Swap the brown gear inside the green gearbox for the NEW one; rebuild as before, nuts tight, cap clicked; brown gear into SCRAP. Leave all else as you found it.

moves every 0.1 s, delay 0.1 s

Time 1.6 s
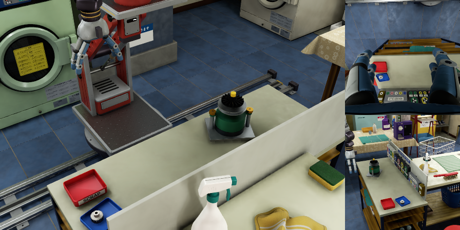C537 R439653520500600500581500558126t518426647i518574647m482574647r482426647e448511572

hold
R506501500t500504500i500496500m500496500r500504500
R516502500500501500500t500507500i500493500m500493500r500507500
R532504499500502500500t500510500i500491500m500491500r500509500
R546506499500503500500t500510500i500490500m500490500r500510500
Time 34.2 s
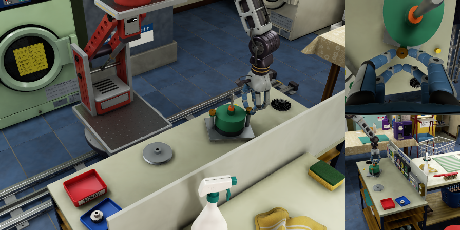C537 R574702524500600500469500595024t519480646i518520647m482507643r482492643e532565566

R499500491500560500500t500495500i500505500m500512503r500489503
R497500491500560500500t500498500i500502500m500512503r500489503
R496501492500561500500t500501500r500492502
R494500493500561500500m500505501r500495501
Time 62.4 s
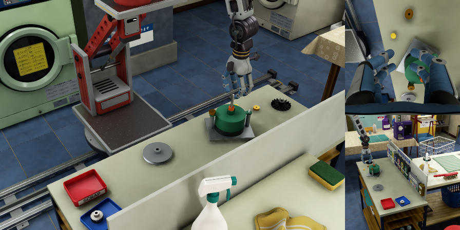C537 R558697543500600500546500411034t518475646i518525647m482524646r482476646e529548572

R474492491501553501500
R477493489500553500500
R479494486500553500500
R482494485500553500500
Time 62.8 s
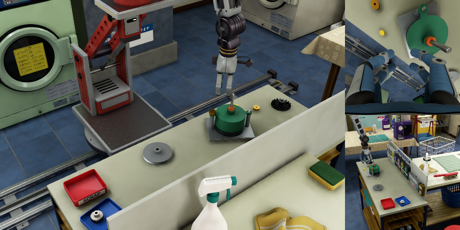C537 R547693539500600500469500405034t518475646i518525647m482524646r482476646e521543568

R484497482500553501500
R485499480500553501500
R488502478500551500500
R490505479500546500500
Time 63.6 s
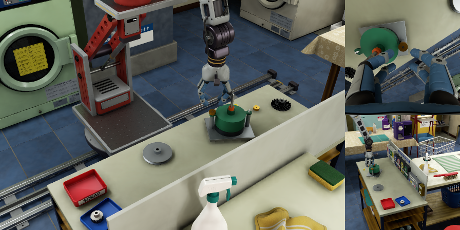C537 R537694524500600500400500505034t518475646i518525647m482524646r482476646e513547559

hold
hold
hold
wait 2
R500508500
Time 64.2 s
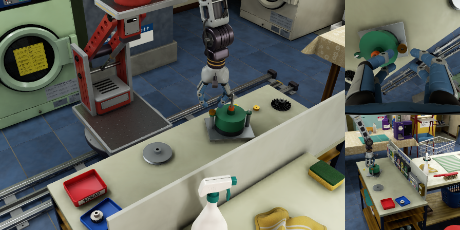C537 R536695524500600500400500507034t518475646i518525647m482524646r482476646e513547559

R500516501
R500518501
R501513500t500501500i500498500m500499500r500501500
R500507500t500505500i500495500m500496500r500504500
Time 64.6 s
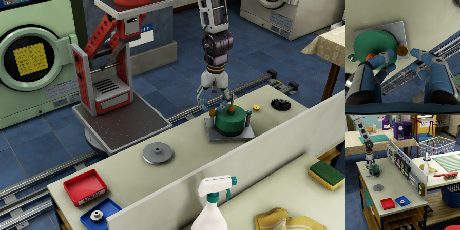C537 R536701524500600500400500507034t518475646i518525647m482524646r482476646e514551557

R500502500t500508500i500492500m500492500r500508500
Rt500504500i500495500m500496500r500504500
R500500500500501500500i500495500m500496500r500504500
R500500500t500499500i500499500m500496500r500504500
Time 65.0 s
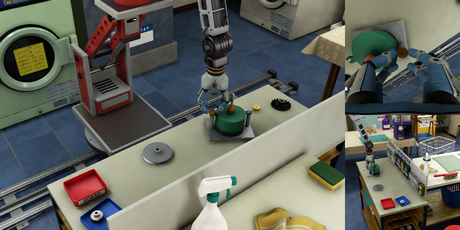C537 R536702524500600500400500507023t518481647i518520647m482519646r482482646e515553557

Rt500501500i500498499m500499500r500501500
Rt500510496i500486494m500488495r500512495
R500500500500499500500t500519492i500473487m500476488r500524488
Rt500525488i500465481m500470483r500530483
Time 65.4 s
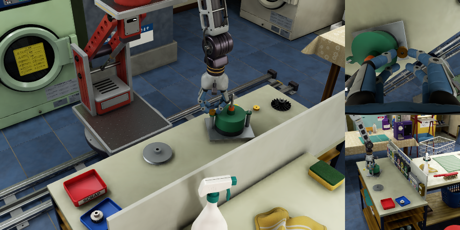C537 R536702524500600500400500508020t518482646i518518646m482511644r482490644e514553557

Ri500466482m500479488r500521488
R500500500500499500500i500465482
R498500500500491500500
R497500500500479500500
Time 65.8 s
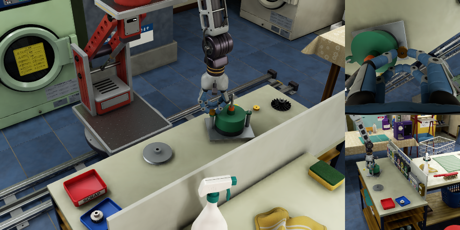C537 R536702524500600500400500505018t518483646i518517646m482505641r482495641e515553557

R494500499500463500500
R493500497499449500500
R493500496499443500500
R493499494500441500500
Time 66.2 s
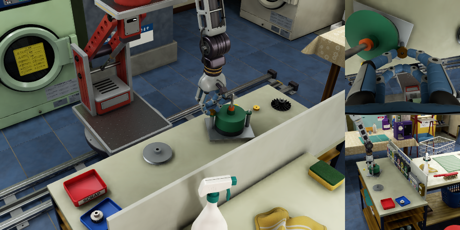C537 R534702523500600500415500448018t518483646i518517646m482505641r482495641e513553556

R495499493500441500500
R496500492500441500500
R498500491500441500500
R500500491500441500500
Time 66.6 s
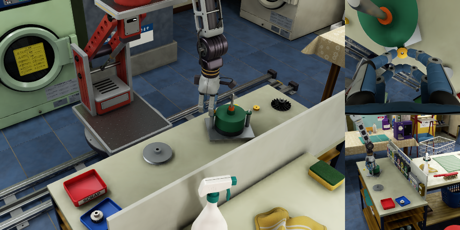C537 R532702520500600500484500401018t518483646i518517646m482505641r482495641e511553554

R502500492500441500500
R504500492500441500500
R506500493500441500500
R507499494500441500500
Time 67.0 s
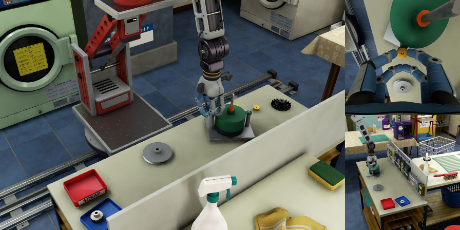C537 R533702517500600500565500424018t518483646i518517646m482505641r482495641e511555553

R508500496500441500500
R509500498500442500500t500518492i500473487m500484492r500516492
R509499500500442500500t500506498i500490497m500494498r500506498
R508500502500446500500t500499500i500500501m500501500r500500499
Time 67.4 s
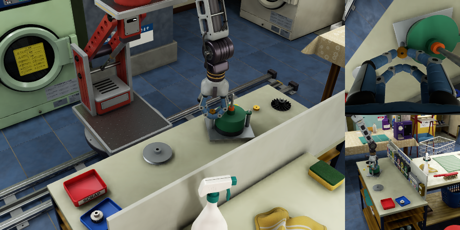C537 R536702515500600500600500500019t518482646i518517646m482506642r482495642e512556554

R504500501500469500500i500501500r500500499
R500500500500497500500r500500499
R495500499500527500500t500500499i500501500m500500499r500499500
R492500499500549500500t500498500i500502500m500502500r500498500
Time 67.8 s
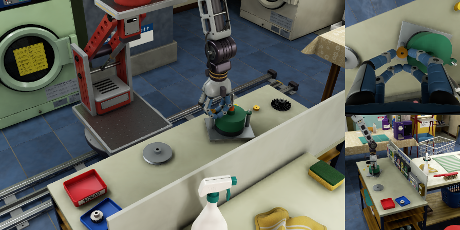C537 R538702515500600500595500530023t518480646i518519647m482507642r482493642e513556554

R491500500500559500500t500497500i500503499m500503500r500497500
R491500502500561500500m500502500r500498500
R492500505500561500500t500499500i500502500m500505502r500494502
R493500506500561500500m500509503r500491503
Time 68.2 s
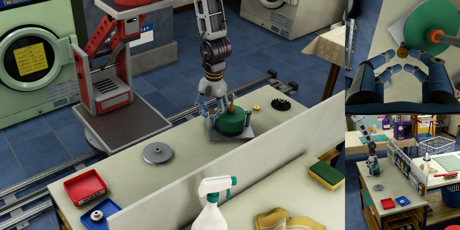C537 R534702516500600500585500448028t518477646i518522646m482510642r482490642e511555553

R495500507500560500500m500510504r500490504
R496500508500560500500t500500501m500508503r500492503
R499500509500561500500m500505502r500495502
R501500510500561500500m500503501r500497501
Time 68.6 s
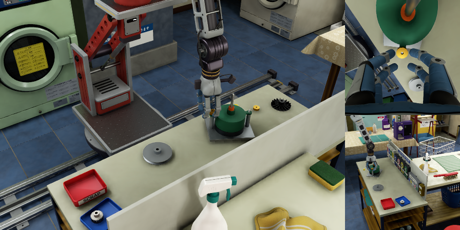C537 R532702519500600500513500401029t518477646i518523647m482520646r482480646e511554554

R503500509500560500500r500498500
R504500508500560500500
R506500507500561500500m500501500r500499500
R507500505500561500500t500502500i500498500m500498500r500501500
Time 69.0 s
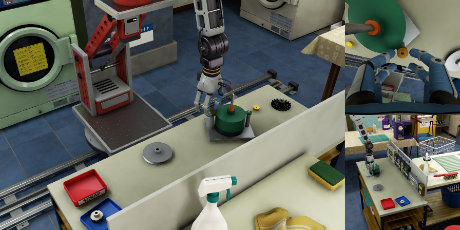C537 R533702523500600500431500428029t518477647i518523647m482522647r482478646e512553555

R508500503500561500500t500506500i500495500m500495500r500504500
R508500502500556500500
R505500501500532500500t500503500i500495500m500495500r500504500
R500500500500503500500t501500499i500499500m500496500r500504500
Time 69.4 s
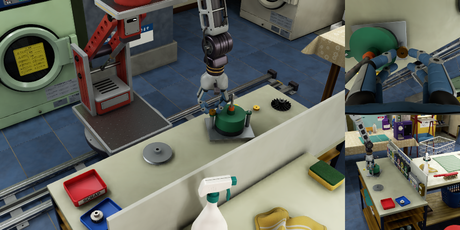C537 R536702524500600500400500502023t518481647i518520647m482518647r482481646e514553557

R495500499500472500500r500504500
R492500498500451500500t500512496i500486495m500488495r500512496
R492500496500441500500t500521492i500474488m500476488r500523489
R493500495500439500500t500528487i500466482m500470482r500529483
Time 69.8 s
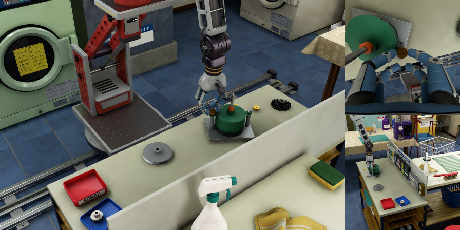C537 R534702523500600500410500456020t519482647i518518646m482509644r482490644e514553556

R494500493500439500500i500466482m500478487r500522487
R495500492500440500500r500521488
R497500491500440500500t499524489m500481489r500520489
R499500490500439500500i500467484r500519490
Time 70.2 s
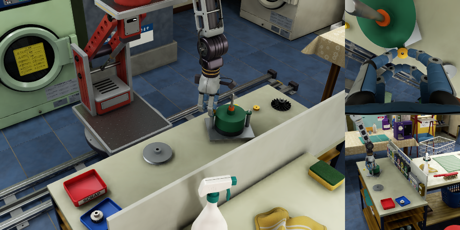C537 R532702521500600500478500403018t519483646i518518646m482504642r482494642e511553555

R501500490500439500500t500523489i501468484m500482490r500518490
R503499491500440500500i501469484
R505500492500440500500t500523490i501470485m500483491r500517491
R507500494500439500500i501470485
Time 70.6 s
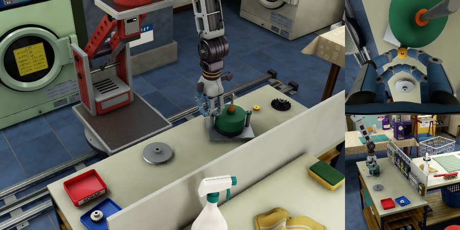C537 R533702517500600500562500421018t519483646i518518646m482504642r482494642e511554553

R508499496500439500500
R509500497500439500500t500517493i501477490m500488494r500513494
R510500499500439500500t500506498i500492497m500496498r500505498
R509500501500444500500t501500500i500500501m500501500r500500499
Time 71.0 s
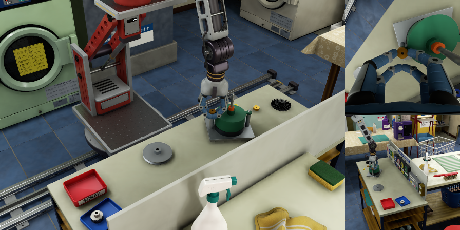C537 R536702515500600500600500500019t518483647i518518646m482504642r482493643e512556554

R505500501500468499500t500499500i500501500r500499500
R500500500500498499500
R495500499500528500500t500500499i500501499m500500499r500499499
R492500499500549500500t500498499i500503500m500502500r500498500
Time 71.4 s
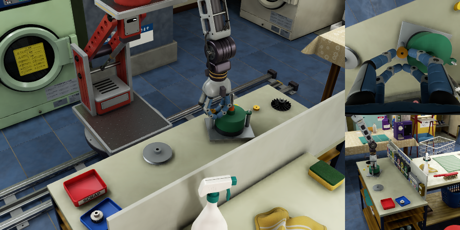C537 R537702515500600500596500530023t519481647i518520647m482506643r482492643e513556554

R491500501500559500500t500495500i500505500m500509502r500492502
R491500503500561500500t500495500i500505500m500513503r500489503
R492500504500561500500t500498500i500502500m500512503r500490503
R493500505500560500500t500501500i500499500m500509502r500493502
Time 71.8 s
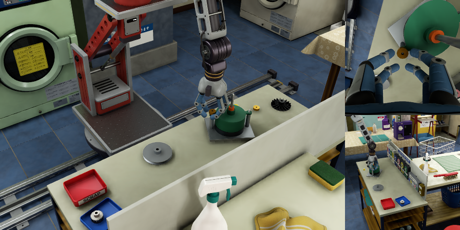C537 R534702516500600500585500447033t519476647i518524647m482515644r482483645e511555553

R495500508500560500500r500496501
R497500509500561500500m500503501r500497501
R499500509500561500500
R500501509501560500500
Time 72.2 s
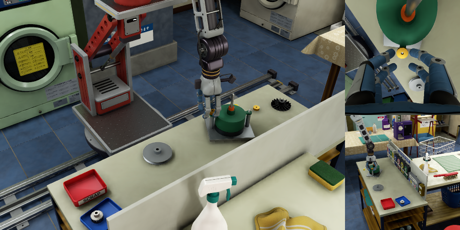C537 R532702519500600500512500401030t519477647i518523647m482522646r482478646e511554554

R502500509500560500500
R504500508500561500500
R506500507500561500500
R507500505500561500500t500502500i500498500m500499500r500502500
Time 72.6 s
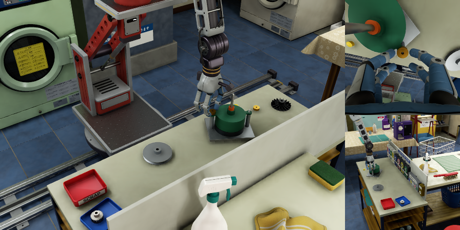C537 R533702523500600500430500428030t519477647i518523647m482522646r482477647e512553555

R509500504500560500500t500505500i500495500m500496500r500505500
R509500502500556500500t500505500r500505500
R506500500500536500500t500505500i500495500m500496500r500505500
R502500500500514500500t500500499i500500499m500496500r500505500
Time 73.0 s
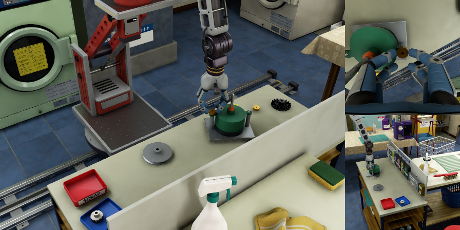C537 R536702524500600500400500502023t519481647i518520647m482519646r482482647e514553557

Rm500496501
Rt500507498i500491497m500494498r500507497
R499500500500499500500t500517494i500478492m500482492r500519491
R499500500500496500500t500523490i500469486m500474485r500526485
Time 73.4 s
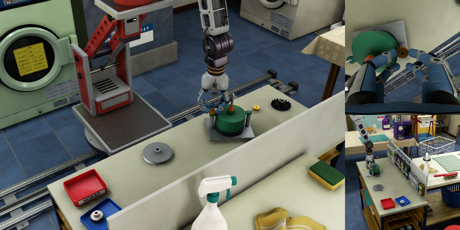C537 R537702524500600500400500508021t519482646i518519646m482513646r482488645e515553557

R498500500500489500500t500520492i500473489m500482491r500517491
R495500499500470500500t500518492i500476489m500488494r500511494
R492499498500451500500t500517493i500477490m500490495r500510495
R491499496500442500500t500516493i500478491r500509496
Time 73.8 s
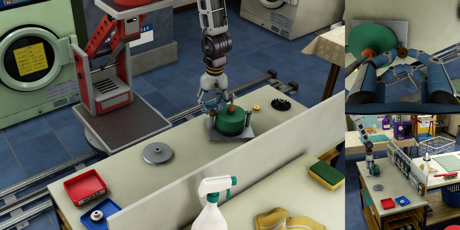C537 R535702524500600500403500476019t519483646i518518646m482507642r482496641e514553556

R492500494500439500500t500516494m500491496r500508497
R494500493500439500500i500479492
R495499491500440500500t499515494m500492496
R497500491500440500500i500480492r500508496
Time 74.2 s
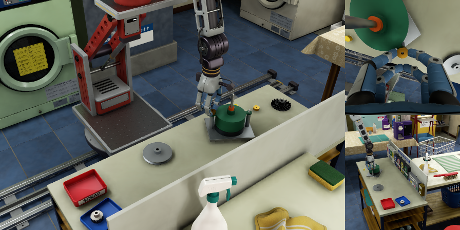C537 R532702522500600500457500410019t519483647i518518646m482507642r482495642e512553555

R499500490500439500500
R502500491500439500500t500515494m500492497
R504500491500439500500r500507497
R505500492500439500500
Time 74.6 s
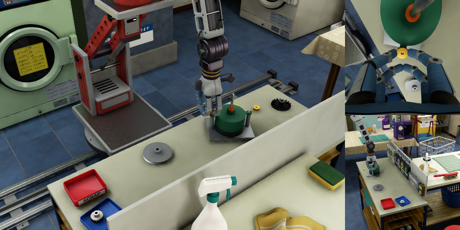C537 R532702518500600500543500410019t518483647i518518646m482507643r482495642e511554554

R507500494500440500500
R508500496500440500500
R509500497500439499500t500511496i500485495m500494497r500506497
R509500500500439500500t500504499i500495499m500498499r500502499
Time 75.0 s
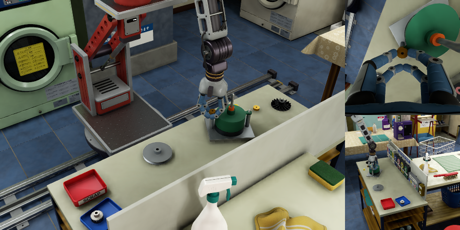C537 R535702515500600500597500477019t518483647i518518646m482507643r482495642e512556553

R509500502500444500500t500499500i500501500m500501500r500499500
R505500501500468500500
R500500500500497500500m500501500r500499500
R495500499500528500500t500500499i500501500m500501500r500499500
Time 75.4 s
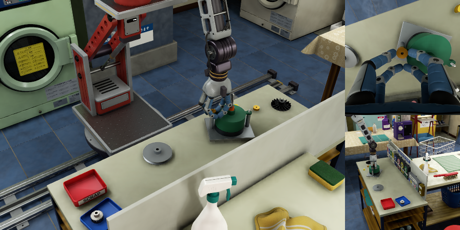C537 R538702515500600500593500537023t518480647i518520647m482508643r482494643e513556554

R492500499500550500500t500497500i500503500m500503500r500497500
R491500500500559500500t500495500i500506500m500509502r500491502
R491500502500560500500t500496500m500511502r500488503
R492500505500560500500t500499500i500502500m500510502r500489503
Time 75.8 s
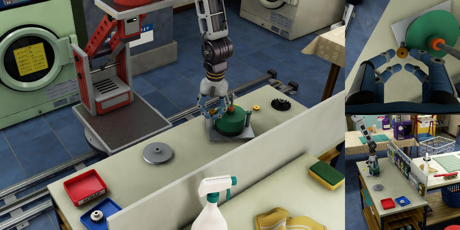C537 R535702515500600500595500468031t518477647i518524647m482514644r482488644e512556554

R493500506500561500500i500499500m500506502r500492502
R495500507500561500500i500498500m500504501r500495501
R496500508500560500500m500502501
R499500509500560500500
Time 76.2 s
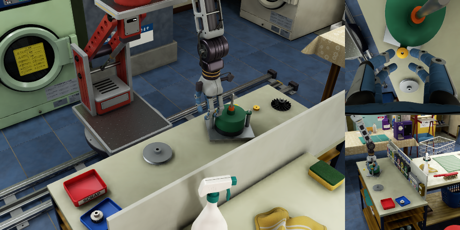C537 R532702518500600500534500406031t518477647i518524647m482522646r482479646e511554554

R500500510500561500500
R503500509500561500500
R504500508500560500500
R506500507500560500500
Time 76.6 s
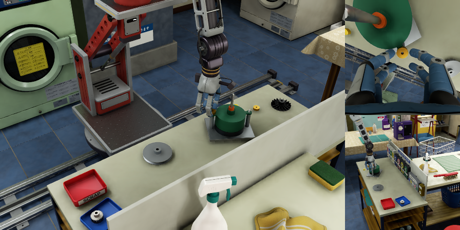C537 R532702522500600500448500414030t518477647i518523647m482523647r482478646e512553555

R507500505500561500500t500502500i500498500m500498500r500501500
R509500503500561500500t500506500i500495500m500495500r500504500
R509500502500556500500m500495500
R505500501500532500500t500506500i500495500m500495500r500504500
